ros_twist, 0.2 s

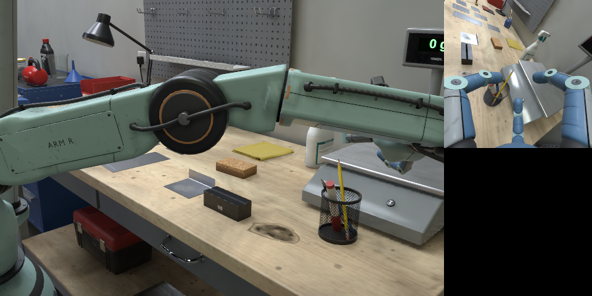R 633 155 242, -18 94 -30, 98 19 1, 56, tips 0 -36 137, 31 18 138, -31 18 138. Camera 390 -602 456, -3 95 -30, 100 4 0

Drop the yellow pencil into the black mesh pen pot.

twist: {linear: {x: 0.016, y: -0.076, z: 0.025}, angular: {x: 0.00, y: 0.00, z: 0.00}}
gripper: {position: 0.057}
thumb: {thumb_x: 0.000, thumb_y: 0.000, thumb_z: 0.000}
index: {index_x: 0.000, index_y: 0.000, index_z: 0.000}
middle: {middle_x: 0.000, middle_y: 0.000, middle_z: 0.000}
